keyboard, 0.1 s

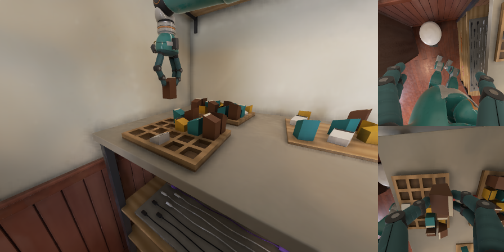R -75 5 502, 0 100 0, 58 0 82, 33, tips 0 -26 145, 12 24 147, -12 25 146. L -236 -90 15, -1 100 1, 71 0 70, 126, tips 0 75 145, 12 -74 147, -12 -74 147. Base. Head -26 20. Camera 977, 0 34 94, 100 0 0

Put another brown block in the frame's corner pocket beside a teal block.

R> f6 x15
